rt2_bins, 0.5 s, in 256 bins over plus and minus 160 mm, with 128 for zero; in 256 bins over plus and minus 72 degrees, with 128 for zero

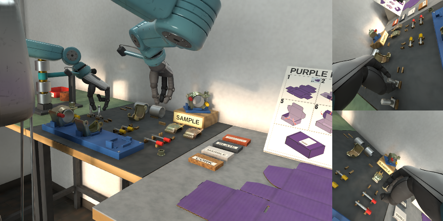R 518 -179 145, 0 1 -100, 100 0 0, 17, tips 15 31 124, 21 63 125, 4 63 125. L 560 147 50, 0 0 -100, -72 69 0, 11, tips 15 -29 125, 16 -65 126, 6 -44 74. Base. Camera -181 -681 335, 80 55 -25, 57 -82 6

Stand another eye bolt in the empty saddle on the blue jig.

0 128 128 128 128 128 128 209 128 128 128 128 128 128 128 128 128 128 128 128 128 128 128 254 128 124 128 129 134 128 128 128 128 128 128 128
